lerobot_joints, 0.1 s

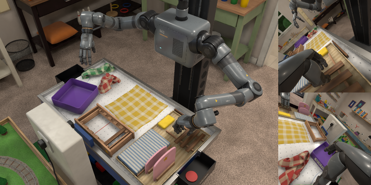R joints -3 64 27 132 86 -87 0, 451 -338 194, -1 1 -100, 83 56 0, 96, tips 17 -13 122, 29 106 123, 6 107 125, -18 107 121. L joints -2 61 9 116 100 -95 -65, 420 338 45, 1 0 -100, 3 100 0, 25, tips 17 -26 123, 25 -67 124, 6 -68 124, -14 -68 121. Torso joints 512. Base. Camera 1115 752 1070, -50 -52 -69, -70 72 -4
{"right_j1.pos": -2.7, "right_j2.pos": 64.4, "right_j3.pos": 26.7, "right_j4.pos": 132.0, "right_j5.pos": 86.0, "right_j6.pos": -87.1, "right_j7.pos": -0.4, "right_grip.pos": 100, "right_thumb_x.pos": 16.9, "right_thumb_y.pos": -12.8, "right_thumb_z.pos": 121.9, "right_index_x.pos": 29.1, "right_index_y.pos": 106.0, "right_index_z.pos": 123.5, "right_middle_x.pos": 5.6, "right_middle_y.pos": 107.0, "right_middle_z.pos": 124.6, "right_ring_x.pos": -18.0, "right_ring_y.pos": 106.9, "right_ring_z.pos": 121.1, "left_j1.pos": -1.6, "left_j2.pos": 60.6, "left_j3.pos": 9.2, "left_j4.pos": 116.4, "left_j5.pos": 100.5, "left_j6.pos": -94.6, "left_j7.pos": -65.5, "left_grip.pos": 26, "left_thumb_x.pos": 16.9, "left_thumb_y.pos": -26.0, "left_thumb_z.pos": 123.3, "left_index_x.pos": 25.4, "left_index_y.pos": -67.3, "left_index_z.pos": 124.4, "left_middle_x.pos": 5.6, "left_middle_y.pos": -67.6, "left_middle_z.pos": 124.3, "left_ring_x.pos": -14.4, "left_ring_y.pos": -67.8, "left_ring_z.pos": 120.6, "t1.pos": 511.6, "forward.pos": 0.0, "left.pos": 0.0, "turn_left.pos": 0.0}

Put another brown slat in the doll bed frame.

{"right_j1.pos": -2.7, "right_j2.pos": 64.4, "right_j3.pos": 26.7, "right_j4.pos": 132.0, "right_j5.pos": 86.0, "right_j6.pos": -87.1, "right_j7.pos": -0.4, "right_grip.pos": 100, "right_thumb_x.pos": 16.8, "right_thumb_y.pos": -12.7, "right_thumb_z.pos": 121.9, "right_index_x.pos": 29.1, "right_index_y.pos": 105.9, "right_index_z.pos": 123.5, "right_middle_x.pos": 5.6, "right_middle_y.pos": 107.0, "right_middle_z.pos": 124.6, "right_ring_x.pos": -18.0, "right_ring_y.pos": 106.8, "right_ring_z.pos": 121.1, "left_j1.pos": -1.7, "left_j2.pos": 60.4, "left_j3.pos": 8.8, "left_j4.pos": 116.2, "left_j5.pos": 100.1, "left_j6.pos": -94.3, "left_j7.pos": -65.7, "left_grip.pos": 26, "left_thumb_x.pos": 16.8, "left_thumb_y.pos": -26.1, "left_thumb_z.pos": 123.3, "left_index_x.pos": 25.3, "left_index_y.pos": -67.4, "left_index_z.pos": 124.4, "left_middle_x.pos": 5.6, "left_middle_y.pos": -67.7, "left_middle_z.pos": 124.3, "left_ring_x.pos": -14.4, "left_ring_y.pos": -67.8, "left_ring_z.pos": 120.6, "t1.pos": 511.6, "forward.pos": 0.0, "left.pos": 0.0, "turn_left.pos": 0.0}
